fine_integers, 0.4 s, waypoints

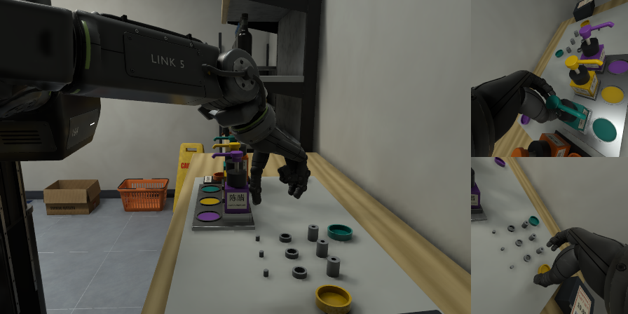R 501 -290 1035, 0 0 -100, 93 38 0, 59, tips 13 3 104, 20 75 105, 5 75 105, -8 33 55, -17 32 50. L 482 169 1044, -4 -4 -100, -77 63 1, 24, tips 13 -19 104, 20 -55 105, 5 -56 105, -8 -36 47, -18 -35 42. Base. Camera 379 -780 1217, 11 96 -24, 99 -11 0
50105,-28993,103461,17521,26043,45,5910,1255,313,10430,1988,7492,10539,533,7474,10539,-811,3336,5536,-1750,3249,4973,48190,16851,104430,13192,-27908,286,2359,1281,-1945,10448,1998,-5534,10550,512,-5595,10524,-834,-3604,4651,-1840,-3536,4222,0,0,0

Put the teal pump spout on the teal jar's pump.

50123,-29043,103412,17516,26036,6,5964,1260,328,10433,2079,7531,10533,519,7413,10541,-815,3343,5538,-1727,3241,4975,48190,16851,105230,13188,-27903,278,3020,1265,-1646,10475,2021,-5945,10581,512,-5990,10536,-851,-3535,4719,-1789,-3442,4299,4,54,3
